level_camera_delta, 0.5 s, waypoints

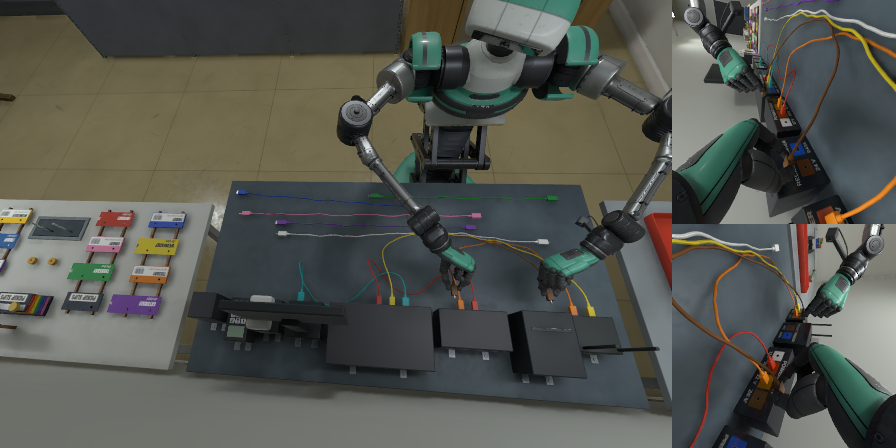R 255 841 185, -5 71 -70, 100 1 -6, 4, tips 16 33 124, 16 60 126, 7 45 63, -10 43 57, -22 42 51. L 501 843 167, -5 72 -69, 100 1 -7, 3, tips 15 -35 124, 16 -61 127, 6 -45 63, -10 -43 56, -22 -42 51. Base. Camera 939, -8 91 41, 100 8 0

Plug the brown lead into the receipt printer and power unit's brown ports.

R499501501500500500496t501507498i501493498m500500500r500500500l500500500 L499499501500500500497t501491497i501510497m500500500r500500501l500500500 B500500500
